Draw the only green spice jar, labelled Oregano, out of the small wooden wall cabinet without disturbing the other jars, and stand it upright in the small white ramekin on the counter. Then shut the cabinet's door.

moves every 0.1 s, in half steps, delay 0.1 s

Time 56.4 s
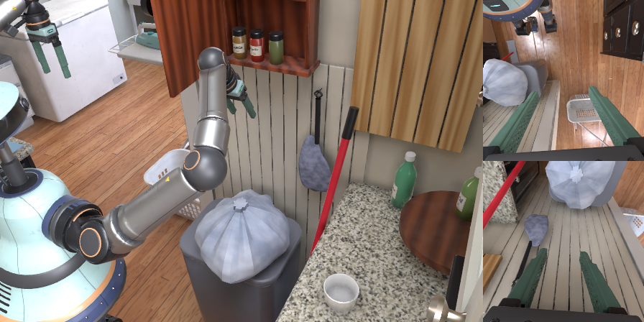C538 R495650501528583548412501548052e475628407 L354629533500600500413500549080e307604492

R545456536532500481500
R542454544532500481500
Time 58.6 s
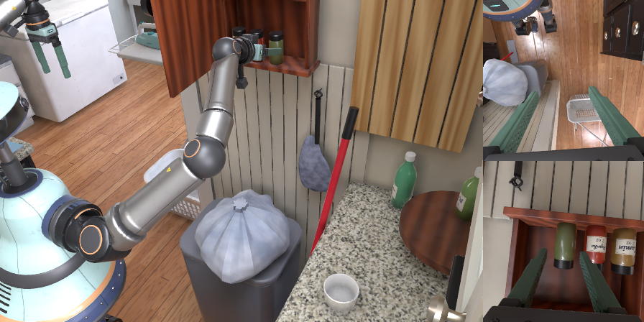C538 R514618533546534582413500549052e472628423 L354629533500600500413500549080e307604492

R528496549
R523498539
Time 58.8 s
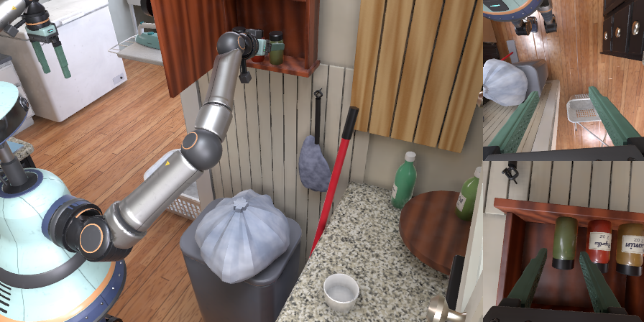C538 R517618538546534582413500549052e470630430 L354629534500600500413500549080e307604492

R516498528
R511498518
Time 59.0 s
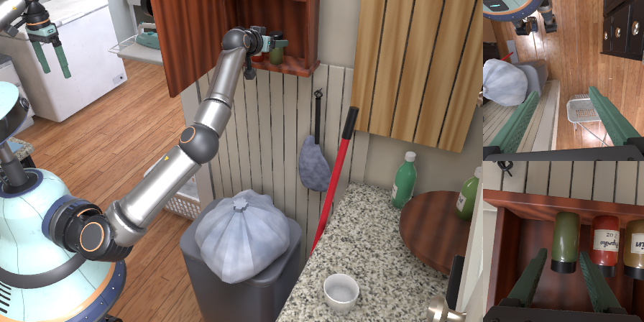C538 R519617542546534582413500549052e468630436 L354629534500600500413500549080e307604492

R507500511
R504500506
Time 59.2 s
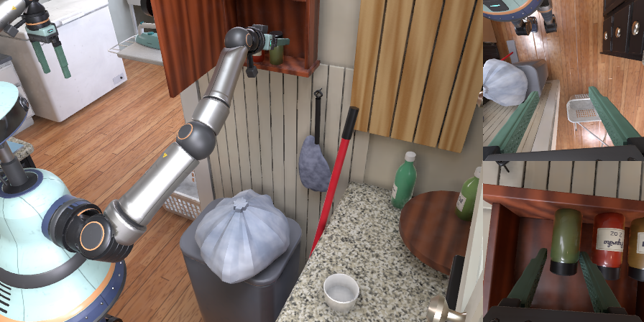C538 R520617544546534582413500549052e467631437 L354629534500600500413500549080e307604492

hold
hold
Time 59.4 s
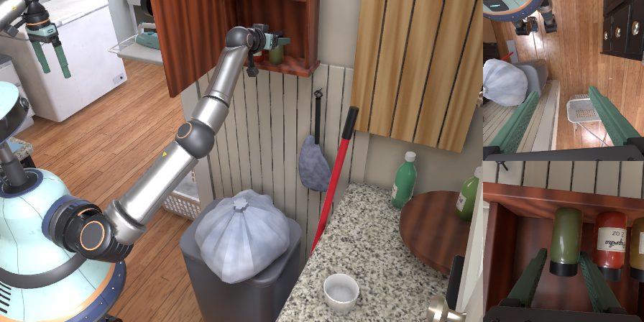C538 R521618545546533582413500549052e466631439 L354629534500600500413500549080e307604492

R500498500500500500460
R500498500500500500460
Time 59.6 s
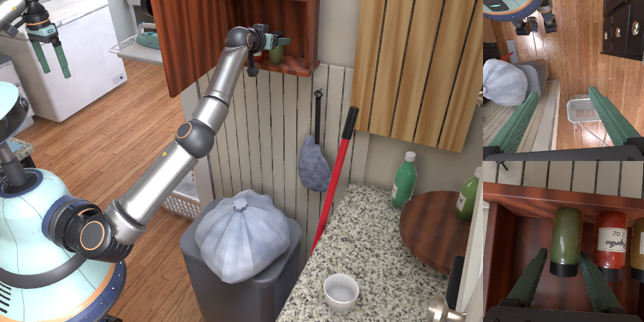C538 R521618545546533582413500549052e466631439 L354629534500600500413500549080e307604492

R500500500500500500460
R500502500500500500490
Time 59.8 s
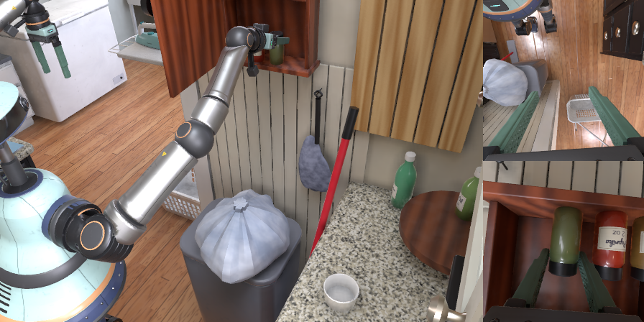C538 R521617545546533582413500549043e466631439 L354629534500600500413500549080e307604492

R500502500500500500490
R500502500500500500490
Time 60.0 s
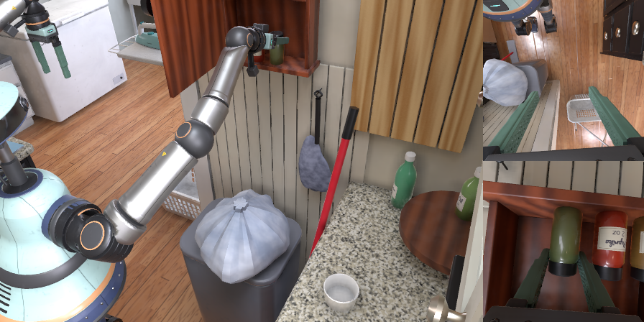C538 R521617545546533582413500549043e466631439 L354629533500600500413500549080e307604492

hold
hold
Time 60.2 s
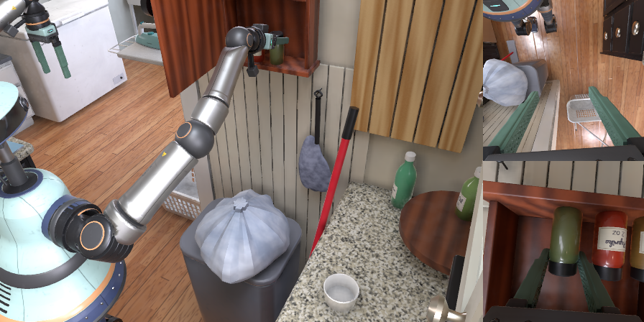C538 R521617545546533582413500549043e466631438 L354629533500600500413500549080e307604492

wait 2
R499498497
R496494492
R490490480
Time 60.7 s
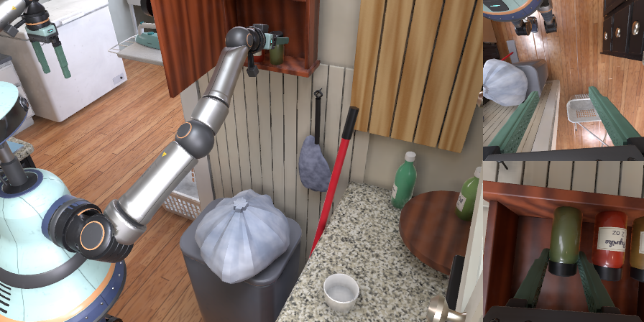C538 R521617544546533582413500549043e466631438 L354629534500600500413500549080e307604492

R482486465
R472488446500500500500
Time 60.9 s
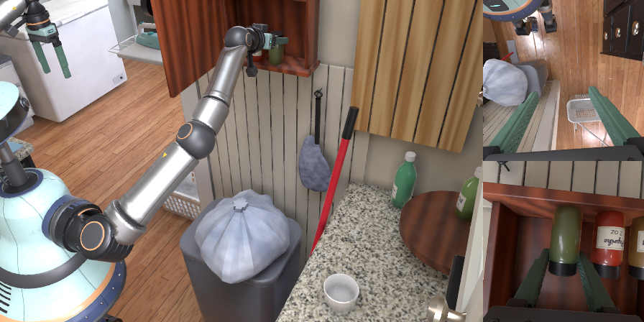C538 R519616542546533582413500549043e469629432 L354629534500600500413500549080e307604492

R470494433e523482413
R482508427
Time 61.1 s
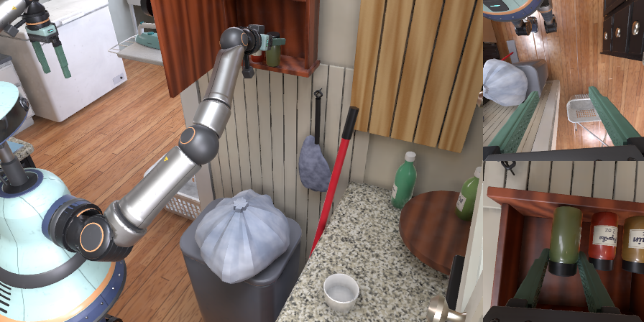C538 R516615535547533582413500550043e471627422 L354629534500600500413500549080e307604493

R497526427
R518546428
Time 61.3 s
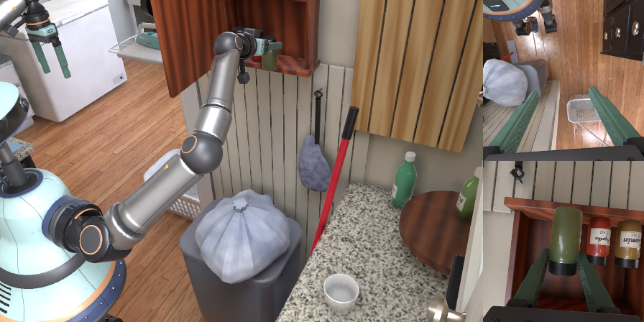C538 R515615529547533582413500550043e473627417 L354629534500600500413500549080e307604492

R534558429499500502500
R541566429
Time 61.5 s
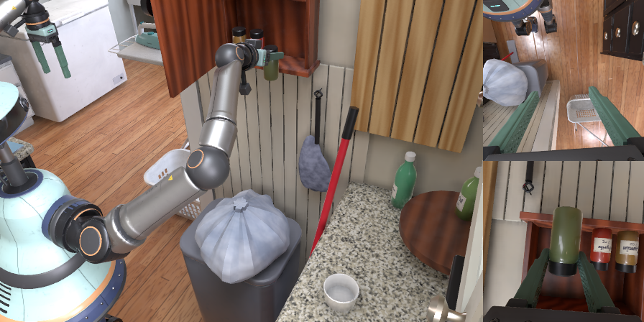C538 R517622519547533582413500550043e478634404 L354629534500600500413500549080e307604492

R541570429498502499500
R541572429498504499500
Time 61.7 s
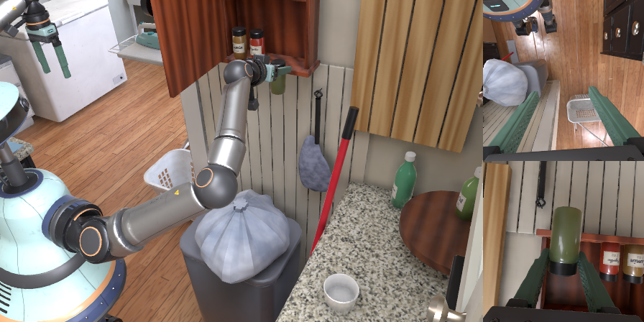C538 R522629511547533582413500550043e481640396 L354629534500600500413500549080e307604492

R539574429499506502500
R534574431500506500500
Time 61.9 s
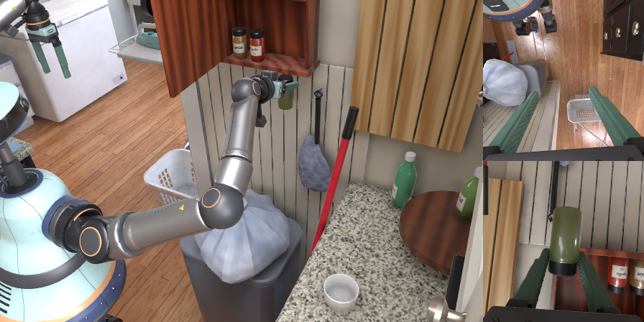C538 R527638503549533581414500552043e483647389 L354629534500600500413500549080e307604492

R530574430500506500500
R529578427500508500500
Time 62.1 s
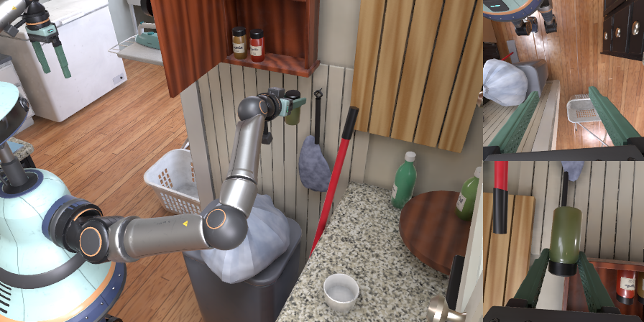C538 R530646495551533579416500554043e483654382 L354629534500600500413500549080e307604492

R527578427500508500500
R524576428499510502500
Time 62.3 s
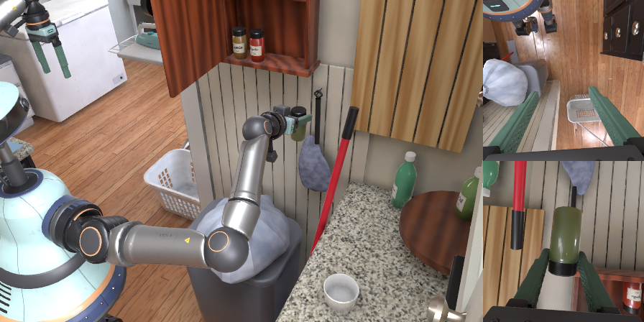C538 R533652489553533578417500556043e483659378 L354629534500600500413500549080e307604492

R521574425499512502500
R520572420498512499500
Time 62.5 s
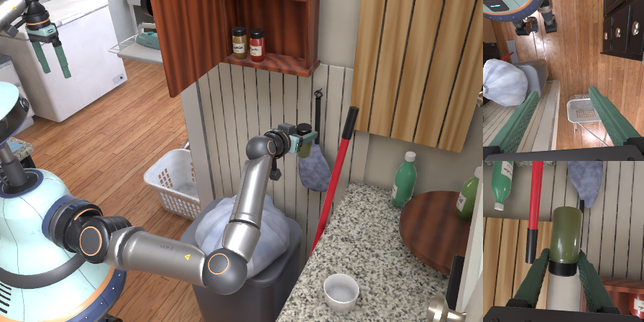C538 R536663479556533576420500560043e480670369 L354629534500600500413500549080e307604492

R519570418498514499500
R518568415500516500500
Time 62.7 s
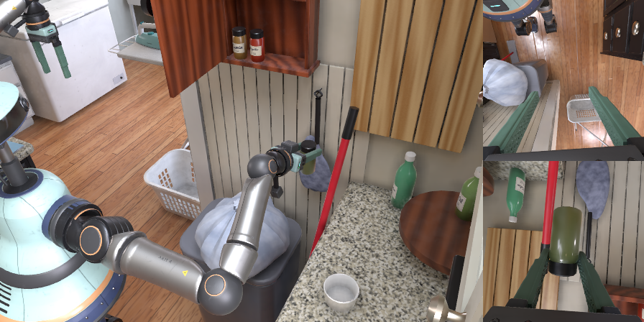C538 R538669472559533573422500563043e478674366 L354629534500600500413500549080e307604492

R516564415500516500500e454564455
R515560410500516500500e448566459
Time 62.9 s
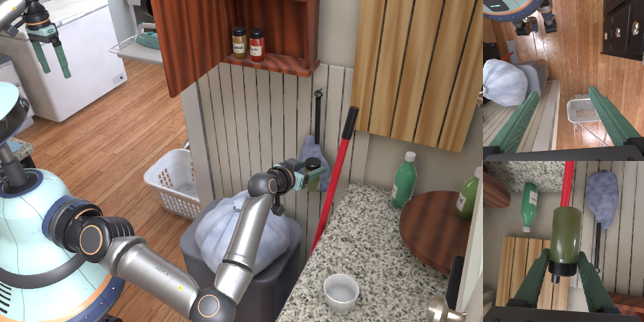C538 R540677463564533570426500567043e473681361 L354629534500600500413500549080e307604492

R514556408500518500500e444550458
R515550404500520500500e443530456
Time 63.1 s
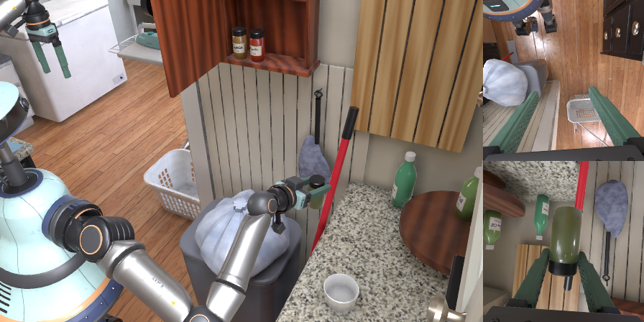C538 R542684453568533565431500572043e467689356 L354629534500600500413500549080e307604493

R517546398500520500500e441516455
R518540396500522500500e442512459
